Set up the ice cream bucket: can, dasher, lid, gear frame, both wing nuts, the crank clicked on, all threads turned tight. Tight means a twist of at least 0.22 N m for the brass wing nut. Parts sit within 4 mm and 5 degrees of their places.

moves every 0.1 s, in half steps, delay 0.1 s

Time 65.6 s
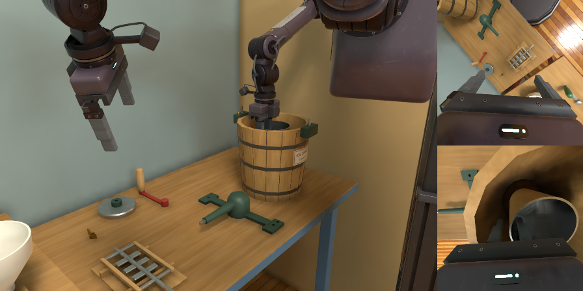C520 R537594520500600500564499577030e586487559 L459542397507590544495544410110e516474325

L522528557530498488500e490582493
L524526571530504488500e481584507
L528524586528508487500e471588520
L530522600526510486500e462592533
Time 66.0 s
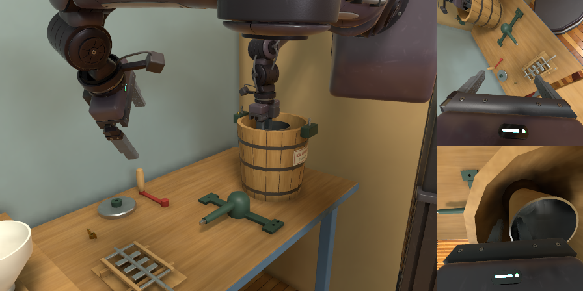C520 R537594520500600501564499577030e586487559 L463550414518574564500565424110e513496325

L531512614525516490500e454580547
L538506622524520491500e449570558
L546498628520524494500e445560569
L554492629517528497500e440544580
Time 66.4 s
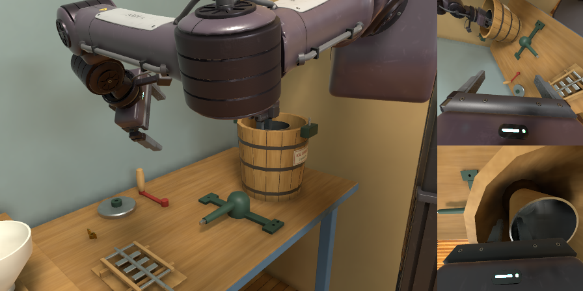C520 R536594520500600501564499577030e586487559 L471552440534560573495578438110e502511337

L563486629513532500500e438528590
L569484625509534504500e440512596
L576482617506534507500e443496599
L580482603502534510500e445482603
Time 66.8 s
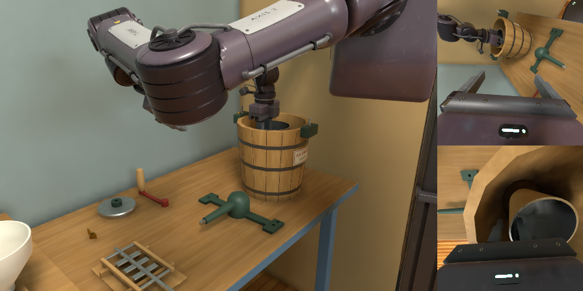C520 R537594520500600500564499577030e586487559 L486549468551556566479582447110e489514358

L579486590498536514500e454468604
L578490578494536517500e462458606
L573496565492534521500e470446603
L567502551490532526500e481442597
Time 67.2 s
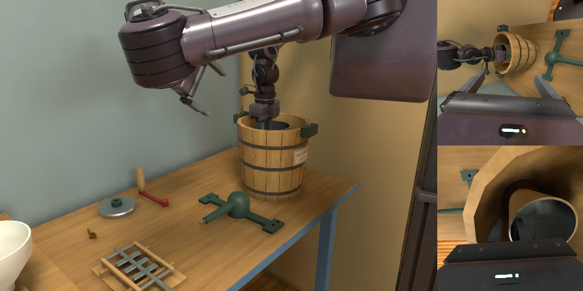C520 R537594520500600500564499577030e586487559 L503547486559565548455576453110e480505380

L555508539489528528500e489436590
L545514527486526529500e498432585
L533516520486524531500e504430581
L520516514486522531500e515428577
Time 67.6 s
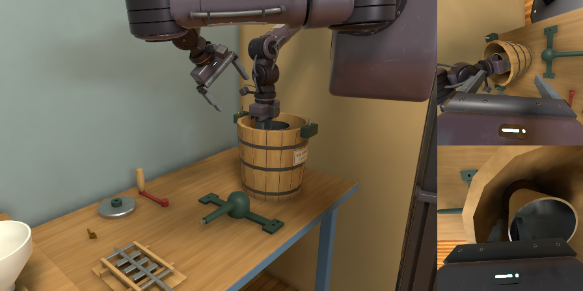C520 R537594520500600500564499577030e586487559 L513550494550581528430558458110e480490399

L507516508487520532500e521430569
L497516501487516533500e523438559
L488514497487512532500e526442552
L480510495488512530500e530446549
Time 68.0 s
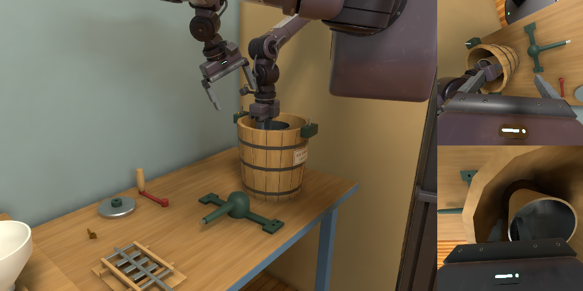C520 R537594521500600500564500577030e586487559 L512554495532594514413534464110e484476412

L476506495489510528500e531450543
L474504494490508526500e531454537
L475502493491506524500e529462531
L476498491492506521500e525470527
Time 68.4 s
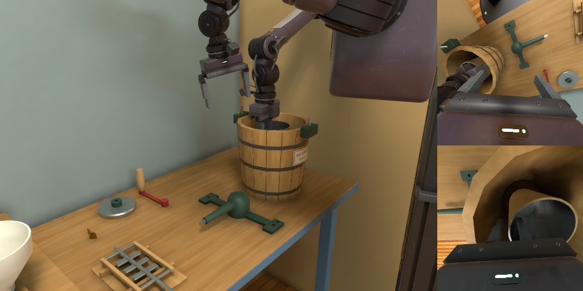C520 R537594520500600500564500577030e586487559 L506555495512599504406513468110e491466419

L477498492494504517500e521476521
L480498495496502514500e518482517
L486496496498502510500e516486514
L493496497498502508500
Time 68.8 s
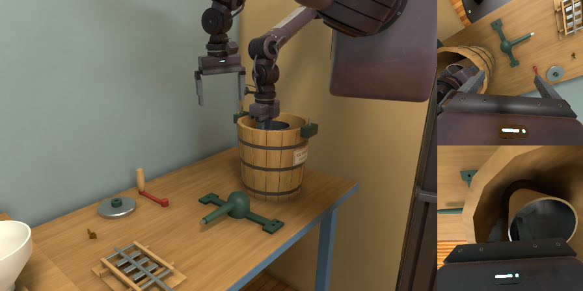C520 R537594520500600500564500577030e586487559 L502555494502600500405502470110e495461423

hold
L500498496
hold
hold
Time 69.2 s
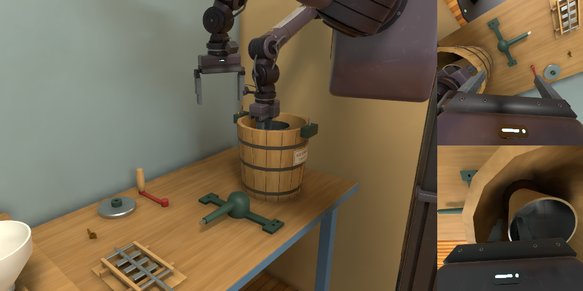C520 R537594520500600500564500577030e586487559 L501555494500600500405500470110e496460423

hold
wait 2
L503498495
hold
hold
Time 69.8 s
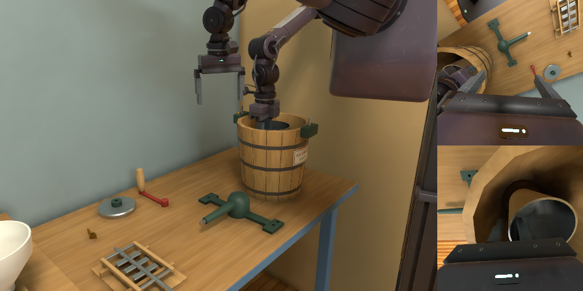C520 R537594520500600500564500577030e586487559 L502555494500600500405500470110e495460423

R501494498 L501500494500502500460
R501478498 L494514475505518504460
R502456496 L485532451508538511460
R501434494 L476550425511556518500
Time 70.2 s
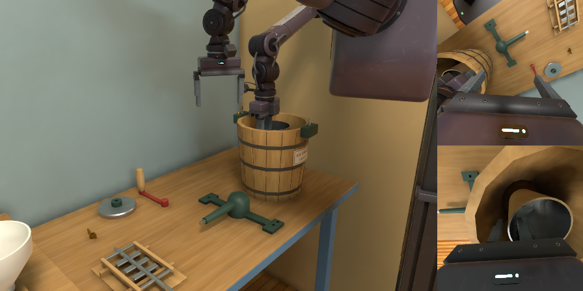C520 R537591521500600500564500577030e587486559 L500557491498600502402498480102e494460421

R500422496 L470560409512570526460e471496425
R502432496 L471564402511576529460e477496425
R501450498 L472564405509574533470e475516422
R500472500 L473562412504570533500e466548413
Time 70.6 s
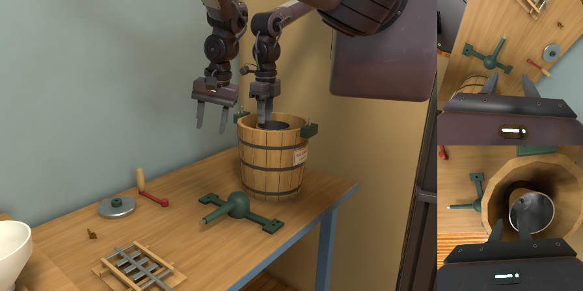C520 R537575520500600500564500577030e592479560 L493573468480596518411475537037e487461400

L473558417502564534500e464572402
L476550425500558533500e474580395
L479542431497550530500e488580393
L482538439496542527500e503570395
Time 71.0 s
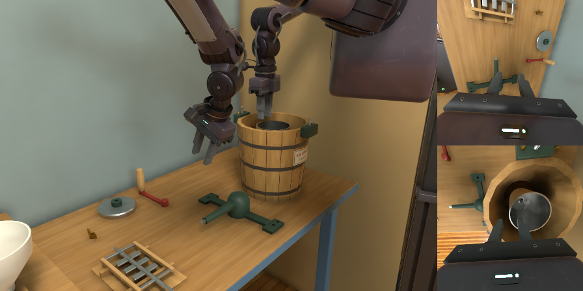C520 R536574520500600500564500577030e592478560 L487584452469590529443457570036e481477377

L485534447497538525500e516564395
L486530454495534524500e526560402
L486528458495532524500e533550411
L486528460496530522500e535538419
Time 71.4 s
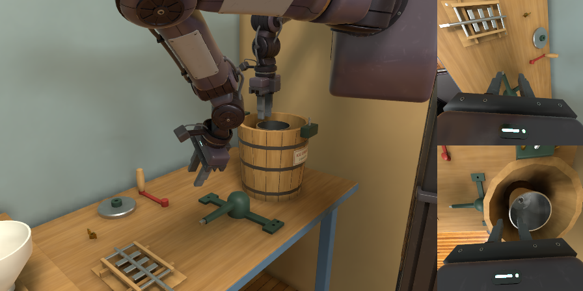C520 R537574520500600500564500577030e592478560 L484592441461585536472452583036e487490355

R503500499 L488526459496528522500e540532428
L489526457495528524500e542530438
L487528456494530526500e543532445
L484530453493534530500e543528451
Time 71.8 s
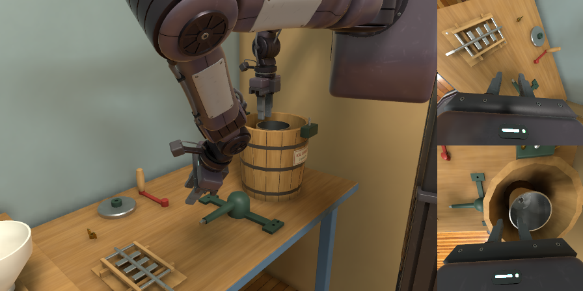C520 R537574520500600500564499577030e592479560 L481598432455579541498453588036e496497340

L483534446491536533500e538524461
L481540436488538539500e533528471
L477546427485542546500e531532477
L474550419482546553500e525536485
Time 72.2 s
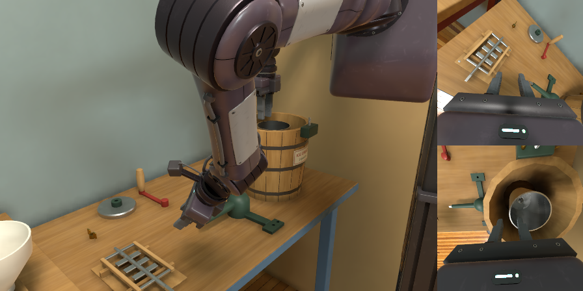C520 R537574520500600500564499577030e592478560 L477606420448571548531463588036e503501334

L474552415477546558500e514542498
L479546426481538551500e509542504
L486536445484526539500e509538504
L494518471490514522500e505524504
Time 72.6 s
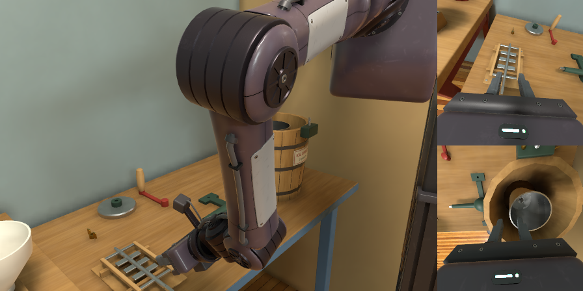C520 R537574520500600501564499577030e592478560 L471618401439555556567498574036e507511332

L500504491
hold
hold
hold
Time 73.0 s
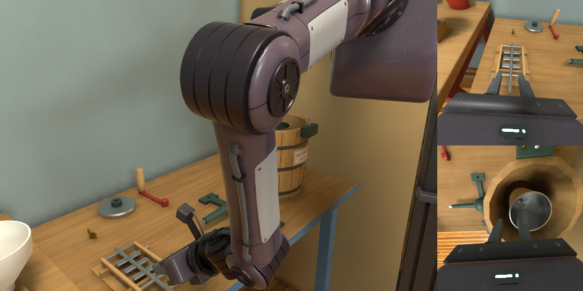C520 R537574520500600500564499577030e592478560 L471618400438554557568501573036e508512332

hold
L504498502
L503498504
hold
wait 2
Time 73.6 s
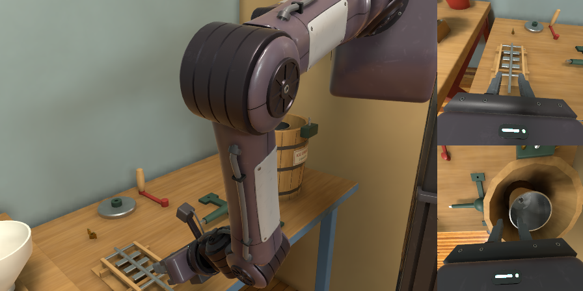C520 R537574520500600501564499577030e592478560 L471618401438554557568501573036e507512333

L504516502502500501500
L503536504e499536517
L503554504
L502564501
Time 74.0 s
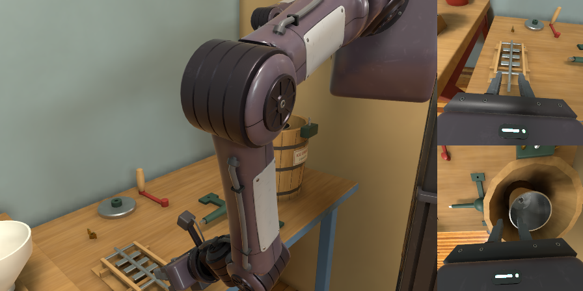C520 R537574520500600500564499577030e592478560 L471626401438554557568500573036e507519336

L501558503
L502548501
L503534499
L503520499
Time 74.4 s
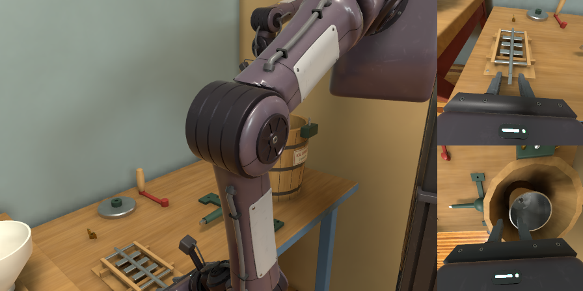C520 R537574520500600500564499577030e592478560 L471637401438554557568500573036e508529342

L502508501
hold
hold
L503498499500500500464
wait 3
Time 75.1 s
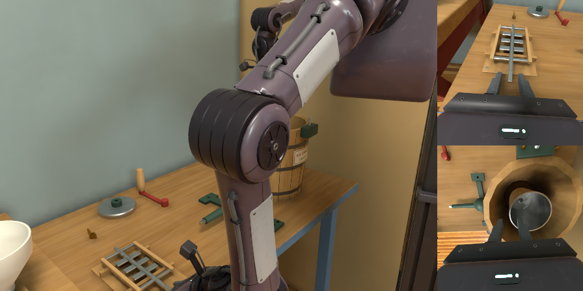C520 R537574520500600500564499577030e592478560 L471638401438554557568500573036e508530343

hold
hold
hold
hold
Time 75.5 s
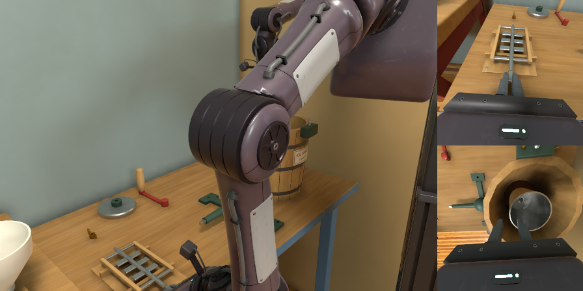C520 R537574520500600500564499577030e592478560 L471638401438554557568500573007e508530343

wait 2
R493482488500496500500 L500478500
R479462475500490500500 L500454500
R468444461500484500500e457454478 L500426500
R460432453500480500500e449438467 L503410499
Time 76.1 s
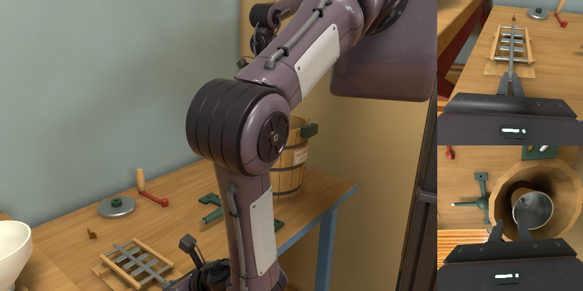C520 R534570518500600500561499579030e589476559 L471634401438555557568501573007e507525340

R458426449500480500500e451430459 L500416500
R459428450500480500500e457432455 L500432500
R466440460498484499500e467452462 L501462503
R476456471497488501500 L501486503
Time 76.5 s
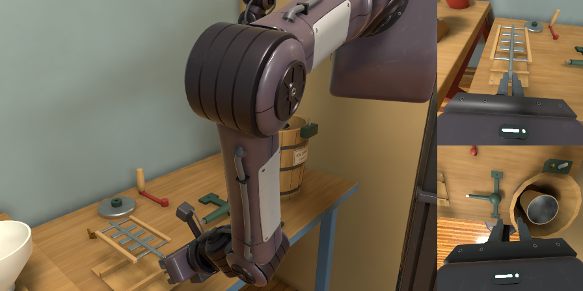C520 R524553505500600501547499588030e578459548 L471616401438554557568500573007e510510330

R489478486
R499494497500498500500
R502498501
hold
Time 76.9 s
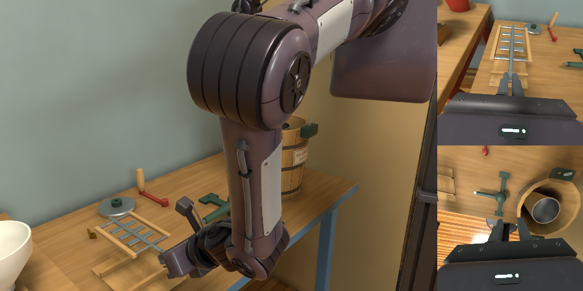C520 R521549503501600500544500590030e576458547 L471615401438554557568500573007e510510330

hold
B500501495
B501504487
B501507477
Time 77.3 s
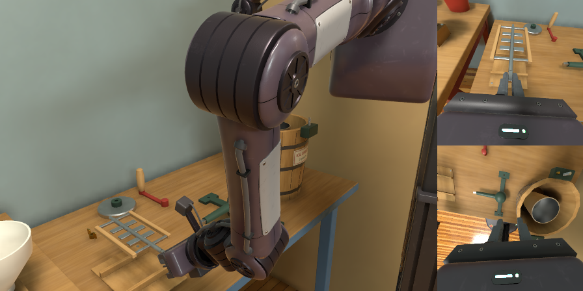C520 R522549503501600500545500589030e578458546 L470615403439554558569500572007e507510331

B502510468
B502512460
B503514453
B504516445
